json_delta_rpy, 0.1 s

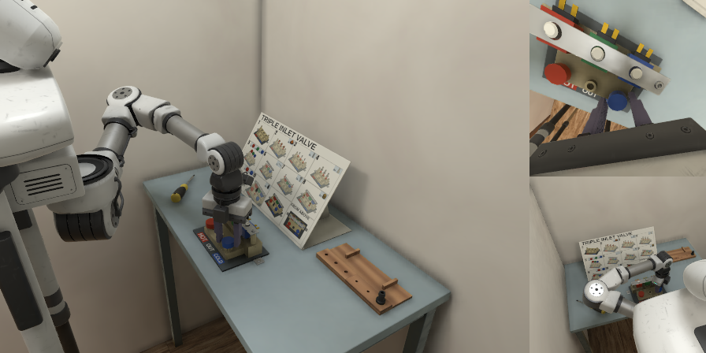R 535 -40 55, -1 0 -100, 63 -77 -1, 38. Base. Camera 208 -750 646, 46 76 -47, 86 -51 1

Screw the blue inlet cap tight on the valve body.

{"arm": {"rotation": {"roll": 0.3, "pitch": -0.1, "yaw": 12.8}}}
